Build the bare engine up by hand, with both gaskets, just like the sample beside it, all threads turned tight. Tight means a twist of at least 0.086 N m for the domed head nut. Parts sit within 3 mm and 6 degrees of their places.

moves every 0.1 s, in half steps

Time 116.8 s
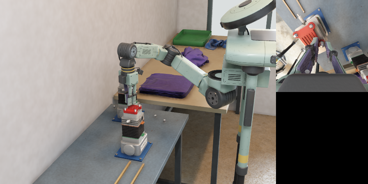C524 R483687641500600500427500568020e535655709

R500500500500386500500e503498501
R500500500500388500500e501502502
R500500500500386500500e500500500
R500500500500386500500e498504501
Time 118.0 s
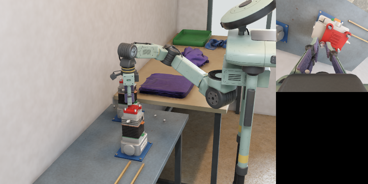C524 R483688641500600500515500401020e535655709

R500498500500436500500
R500500500500484500500
R500502500500544500500e511482500
R498500501500588500500e522462499
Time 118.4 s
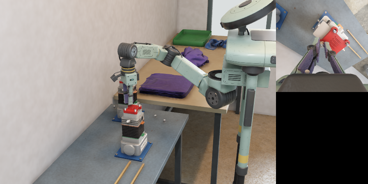C524 R483687640500600500530500405012e535654709

R499500503500610500500
R499500503500614500500e524456496
R499500503500614500500e514476496
R501500502500616500500e506488498
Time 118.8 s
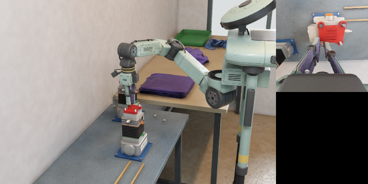C524 R483687640500600500453500412012e539647708

R501500502502614499500e500500500
R501500502502612499500
R501500502500612500500e502496499
R501500502500614500500e496506502
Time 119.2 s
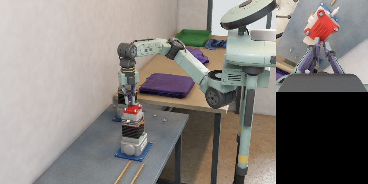C524 R483687640500600500403499475012e540646708

R501500502499612498500e498502501
R501502502499614498500e498504501
R501502502502612499500e500502500
R503502501502612499500e497504499
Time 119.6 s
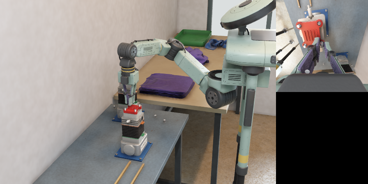C524 R482688640500600500416500554012e539647708

R503502501500612500500
R503502501500614500500e503496501
R502502499500612500500e496506502
R500502500499612498500e497504499
